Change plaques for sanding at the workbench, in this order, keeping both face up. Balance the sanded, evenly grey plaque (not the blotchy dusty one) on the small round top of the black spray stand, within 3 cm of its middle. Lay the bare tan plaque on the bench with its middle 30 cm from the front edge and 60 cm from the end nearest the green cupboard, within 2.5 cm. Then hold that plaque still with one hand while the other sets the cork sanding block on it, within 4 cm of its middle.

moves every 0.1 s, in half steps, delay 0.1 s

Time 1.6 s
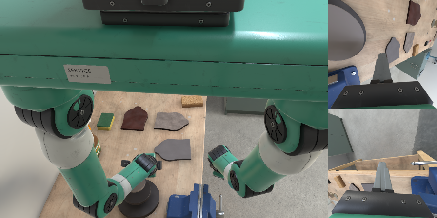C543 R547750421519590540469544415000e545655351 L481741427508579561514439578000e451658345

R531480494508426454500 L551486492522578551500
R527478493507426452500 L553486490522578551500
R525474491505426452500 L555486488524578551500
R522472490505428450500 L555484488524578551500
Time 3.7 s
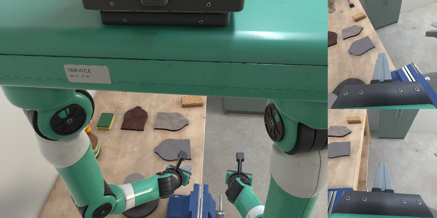C543 R557732413520563575597500474000e552657318 L512732417536563569589500454000e451658344

B502492513
B503488520
B504484528
B505480534
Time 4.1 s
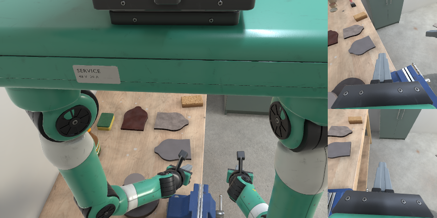C543 R557732416517564575598500478000e557657322 L512732418533563570591500458000e455658342

B507476541
B508473547
B509469553
B510466558
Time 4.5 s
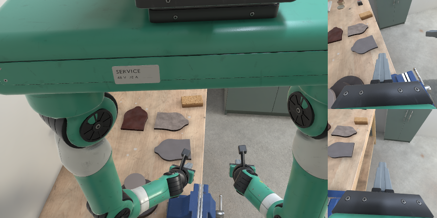C543 R558732424508563577599500490000e570657331 L513732420524563574595500469000e466658338

B511463563
B512460568
B513458573
B514456577
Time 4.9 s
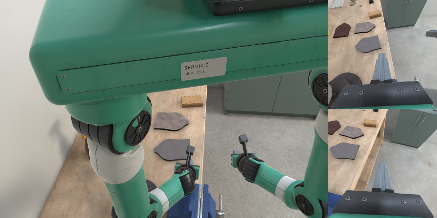C543 R557732436494563577600500508000e586657347 L514732424510563577599500487000e483658334

B515454580
B515452583
B516450586
B516449588
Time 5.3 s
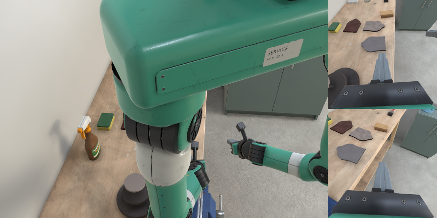C543 R552732450477563574595500531000e602657371 L513732429492563577600500510000e504658334

B516449589
B517448590
B517448591
B517448591
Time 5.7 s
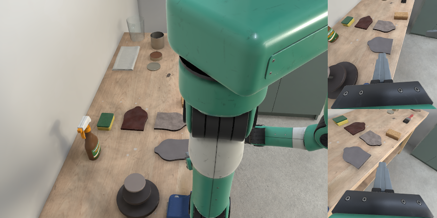C543 R544732465459563565584500554000e611657401 L511732434473564572594500535000e526658340

B517449590
B516449588
B516450586
B515451584
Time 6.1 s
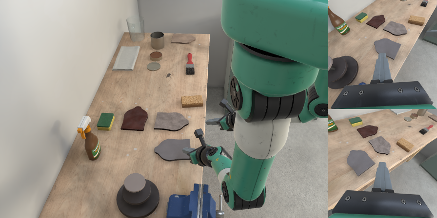C543 R533732475445563554570500571000e613657424 L508732438458563565584500555000e541658348

B515453581
B514455578
B513458574
B512460569
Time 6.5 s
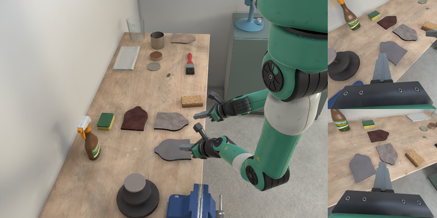C543 R519732484433563538549500587000e608657458 L504732442442563552567500574000e561658365

B511463564
B510465560
B509468555
B508472548
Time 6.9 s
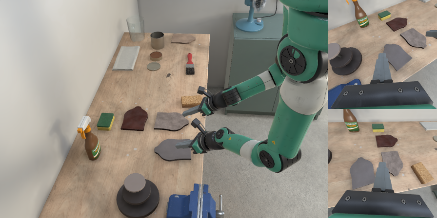C543 R507732488427563526533500594000e601657478 L501732443434563540552500585000e570658378

B507476542
B506479536
B505483529
B503487522
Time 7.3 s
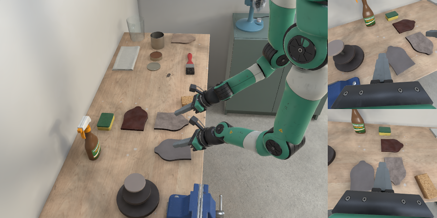C543 R500732489425564517522500598000e594657489 L498732444430563532542500591000e574658387

B502491515
B501495508
hold
L500500498
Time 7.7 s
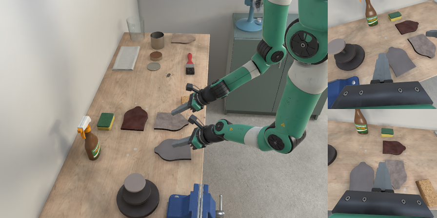C543 R497732490424564514518500598000e592657492 L498732445429563530539500592000e575658389

hold
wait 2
R500508500e500508500 L500508500e500508500
R500524500e500524500 L500524500e500524500
R500544500e498542500 L500544500e498542502
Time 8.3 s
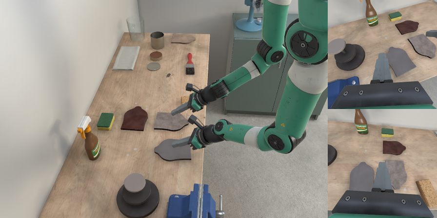C543 R497733489424564514518500598000e592658492 L498733444429563530539500592000e575659389

R500562500e494554499 L500562500e497554505
R500568500e494560499 L500570500e495558507
R500568500e494560499 L500568500e495560505
R500564500e496560499 L500564500e496560503
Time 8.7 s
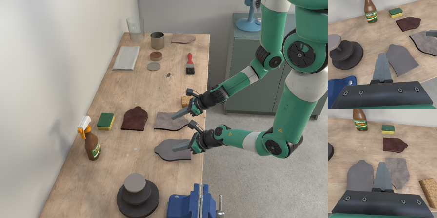C543 R497742489424564514518500598000e592666492 L497742444429563530539500592000e575667390

R500560500e500560500 L500560502e500560500
R500562500e500560500 L500560502e500560500
R500556500e504560501 L500556502e502560498
R500544500e509556502 L500544500e507558493
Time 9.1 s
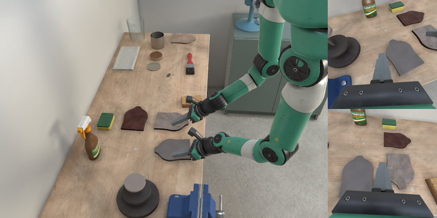C543 R497751489424563514518500598000e591675492 L498751444429563530539500592000e574676390

R500526500
hold
hold
hold
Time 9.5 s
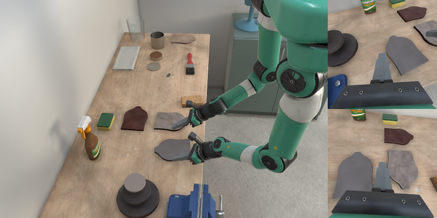C543 R497755489424564514518500598000e593680492 L498755444429563530539500592000e575681389

hold
R501512492500498500500 L501512506500502500500
R499524486 L500524510
R501536482500496502500 L501536514500504500500
R499544484 L501544514
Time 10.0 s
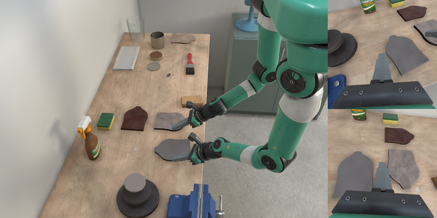C543 R497757488424563514517500598000e590680492 L498757445429563530539500592000e574681391

R500546488 L500546512
R500542488 L502542510500502500500
R501534492 L501534508
R501526494 L503526506
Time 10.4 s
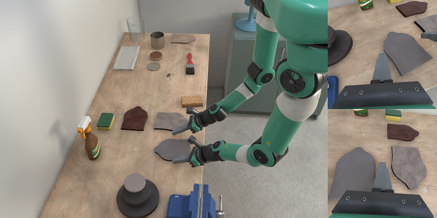C543 R497763487423563513516500599000e586681491 L497763447429563531540501592000e570681395

hold
hold
hold
hold
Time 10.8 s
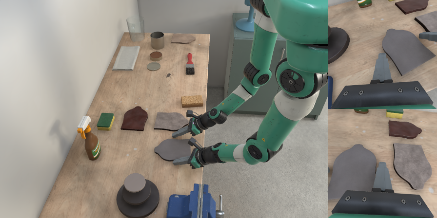C543 R497766486423563513516500599000e583681490 L498766447429563531541501591000e567680399

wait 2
R501500494 L499500506
R500500488 L500500512
R501500484 L499500516
R501500482 L499500518
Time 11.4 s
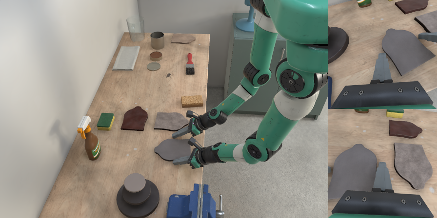C543 R497766485423563513516500599000e583681490 L498766448429563531541500591000e567680400

R499494486 L501494514
R500488488 L500486512
R498474490 L500474512
R497464493 L498462511
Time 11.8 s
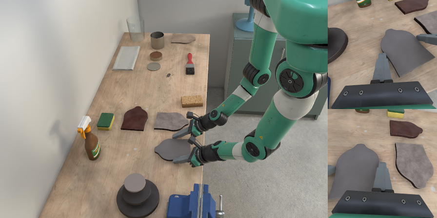C543 R498766484424563514517499599000e583681490 L498766449429563530540501592000e567680399

R497450493 L500448510
R497438493 L500436510
R497420493 L500418512
R497404493 L500402510
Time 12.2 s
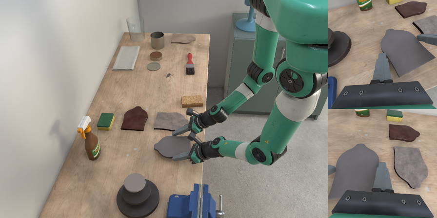C543 R498759484424563514517499598000e590680493 L498759449429564529539502592000e572681393

R499388492 L500386512
R499378492 L500376512
R498382490 L500380512
R498394490 L500394510
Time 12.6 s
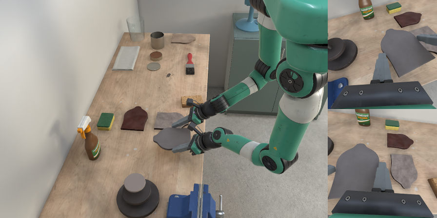C543 R498743484424563514517499598000e597679496 L498743449429564529539502592000e577681386

R498426490 L500426510
R497456493 L500456510
hold
hold
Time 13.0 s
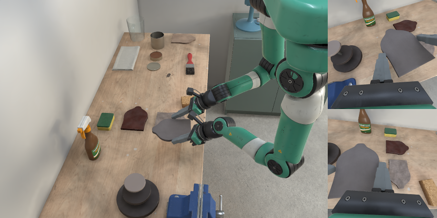C543 R498732484424563514517498599000e600678497 L498732449429564529539502592000e579681384

hold
hold
hold
R482496471496494501500 L490494490504498501500
R464498448496488501500 L480494467504492501500
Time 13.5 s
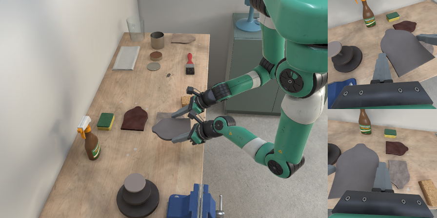C543 R497731483424563514517498599000e600678497 L498732449429564529539502592000e579681384

R442498419496480501500 L466496439504486501500
R431498401498476500500 L457496421502480502500
R422496386498472500500 L451496410502476502500
R417496379498470500500 L447496402502474502500
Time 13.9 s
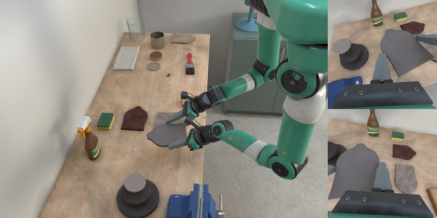C543 R488732472423563506507498600000e590680494 L492732437426564522530501595000e582681383

R414496376496470501500 L445494398502474502500
R413496374496468501500 L445494398502474502500
R415496373496468501500 L445494398502474502500
R415496371496468501500 L445496398503474504500
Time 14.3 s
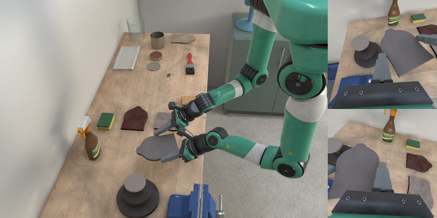C543 R476732454423563495492498600000e576681486 L485731421424564511516501599000e584680384

R417496373496470499500 L443496399503474504500
R417496373496470499500 L443496401503474504500
R417496373496470499500 L441494401502474502500
R422500376498470500500 L446498404500474502500
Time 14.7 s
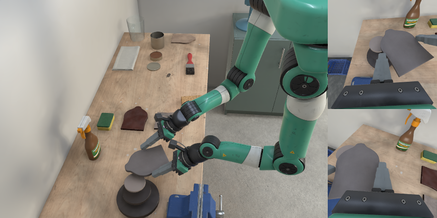C543 R465732439424563485479499598000e565679480 L478731407423563502503501600000e583681387

R434508394498474500500 L453508421500478502500
R452520415498480500500 L463520442500484502500
R471526444 L475526466502490502500
R488526466 L485526484
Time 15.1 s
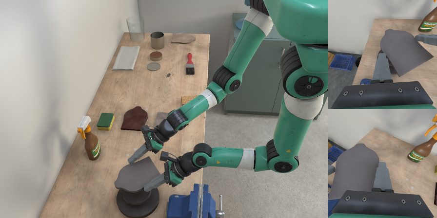C543 R454734424426563476468498595000e549672470 L471733394423564493492501600000e578681389

R496518480 L491518496
hold
hold
hold
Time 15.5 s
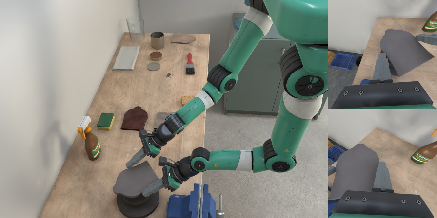C543 R453736422427563474466499594000e544668466 L470736392423563491489501599000e576681389

R504504491498498498500
hold
hold
hold
R500504500 L500500498
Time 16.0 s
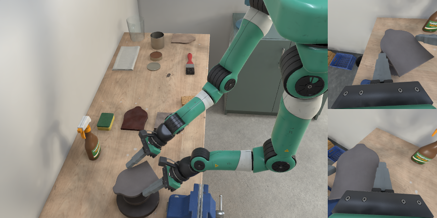C543 R453736422427563474466499594000e544668466 L470736392423563491489501599000e576681389

R495502507 L504498491
R489486518 L510482478
R489472530 L518466474
R514468542500502500500 L533460494500504500500
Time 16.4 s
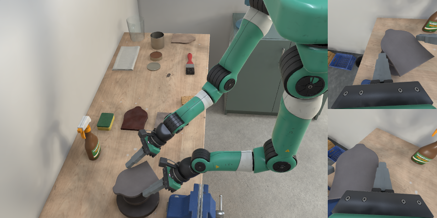C543 R452735423427563473466500594000e544669468 L471735391423563492490500600000e578681389

R550482550500506500500 L547464524500508498500
R588502559500510500500 L560482552499510496500
R612516565500512500500 L569496566499512496500
R623520573500514502500 L574506570500514498500
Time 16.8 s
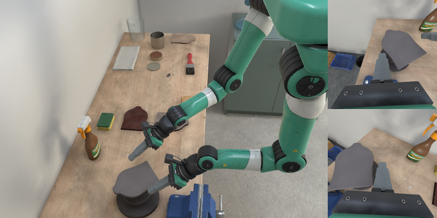C543 R459733431427563475468500595000e558676476 L478730394423564495494500600000e586680387

R627516580500516502500 L576508569500516498500
R626504584501516504500 L577508563500516500500
R622492587499518504500 L573504556500516500500
R611480585499516506500 L568502546500516500500
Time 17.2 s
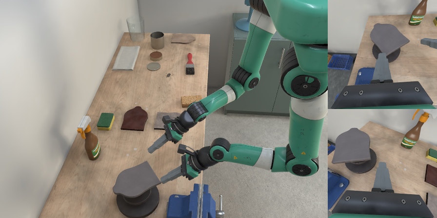C543 R478735442425563481475500597000e577681487 L489731404424565501501501600000e593679382

R595474576497516507500 L558500536502514500500
R565478555 L539500525
R536486532 L523500514
hold
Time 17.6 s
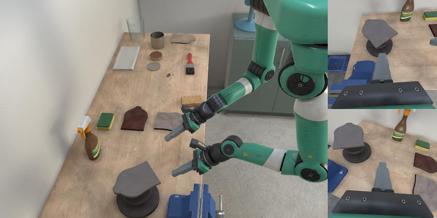C543 R492732453422561486483500598000e590680496 L498731410424565506508500600000e596677377

R503498506
hold
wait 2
B500498500
B501494499
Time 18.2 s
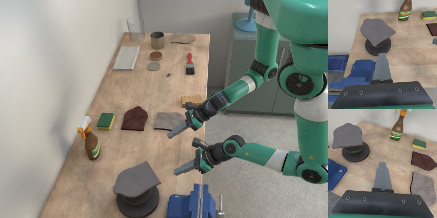C543 R493731454421560487483500599000e591680496 L499731410424565507509500600000e597677377

L500500500 B501488498
B502483498
B502478497
B503474496
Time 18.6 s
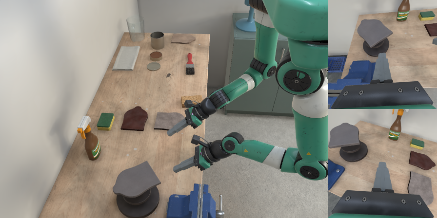C543 R493731460421560487484500599000e591680503 L498731416424565507509500600000e596677383

B503469496
B504464496
B504459495
B504455494
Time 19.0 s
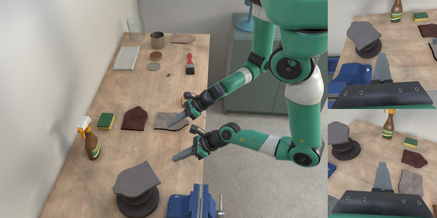C543 R492731474421560488485500599000e591680517 L497731430424565508510500599000e595677397

B504452493
B505448493
B506444493
B506440492
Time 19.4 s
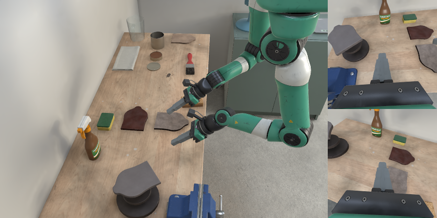C543 R492731496421560489487500599000e592680538 L496731452424565509512500599000e593677418

B506437491
B506434491
B507432491
B507429491
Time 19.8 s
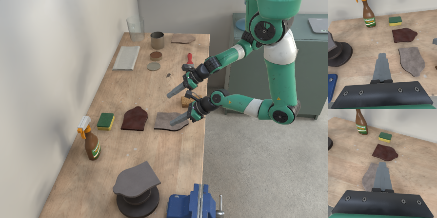C543 R493731521421560491489500599000e593680557 L496731476425565511514500599000e592677437

B507427490
B507425490
B507424490
B507422490
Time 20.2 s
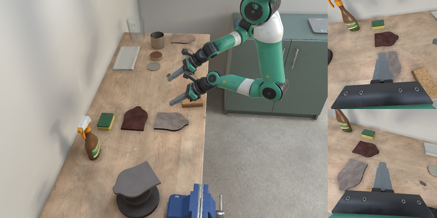C543 R494731553421560493492500600000e595680586 L496731508425565513517500599000e591677466

B507421490
B508420489
B508420489
B508420489
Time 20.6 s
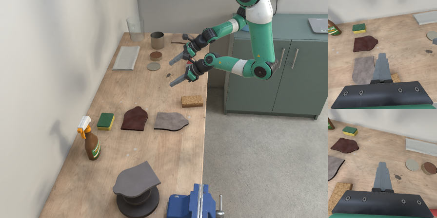C543 R496731588420560496495500600000e598680618 L497731543425565515520500598000e591677498

B507421490
B507422490
B507422490
B508423490
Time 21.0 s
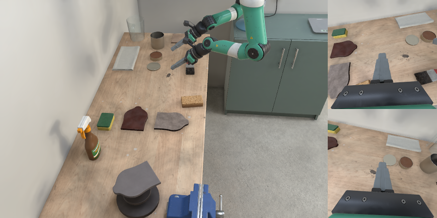C543 R500731623420560498498500600000e602680650 L499731578426565517523500597000e591677530

B508425490
B507427490
B506429490
B506431491
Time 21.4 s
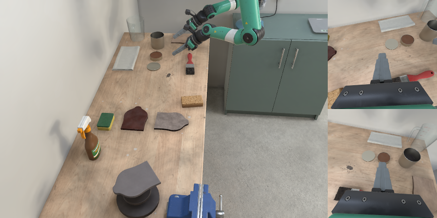C543 R504731660420560501501500600000e609680687 L502731615426565520526500597000e593677568

B507434491
B506437492
B506440492
B505444493
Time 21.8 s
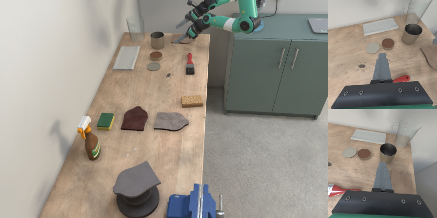C543 R509731688420560503503500600000e614680713 L505731644427565522528500596000e595677594

B505448493
B505451493
B505455494
B504459495
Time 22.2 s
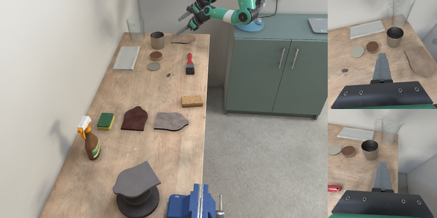C543 R513731708420560504505500600000e617680728 L508731664427565523530500595000e597677610

B503464495
B503469496
B503474496
B502478497
